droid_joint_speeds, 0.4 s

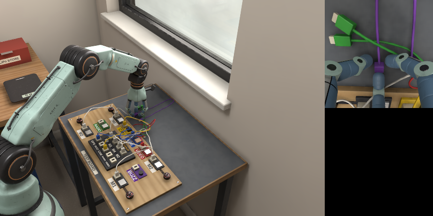R joints -2 46 68 1 61 139, 583 29 18, -8 3 -100, -74 -67 4, 22, tips 0 -19 147, 16 10 147, -17 9 147. Torso joints 227. Base. Camera -279 -744 934, 64 46 -61, 58 -81 0

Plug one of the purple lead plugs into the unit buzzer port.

[0.00, -0.01, 0.04, 0.00, -0.02, 0.00, 0.85, 0.000, 0.000, 0.000, 0.000, 0.000, 0.000, 0.002, 0.002, 0.003, 0.000, 0.000, 0.000, 0.000]
